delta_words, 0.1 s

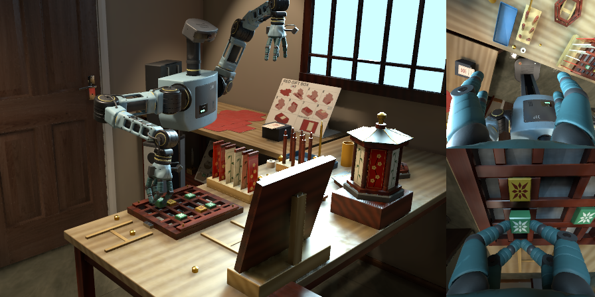R -225 706 1606, -15 98 -15, 69 0 -72, 25, tips 18 -21 130, 19 20 130, -19 6 131, -19 -5 131. L 233 262 2146, 0 100 0, -44 0 -90, 112, tips 19 66 131, 19 -66 131, -19 -66 131, -19 66 131. Base. Camera 765, 0 30 95, 100 -2 0

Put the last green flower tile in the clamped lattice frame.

R left 1 down 1 away 1 close 15t500510497i500485495m500484491r500517491 L right 0 B500500500
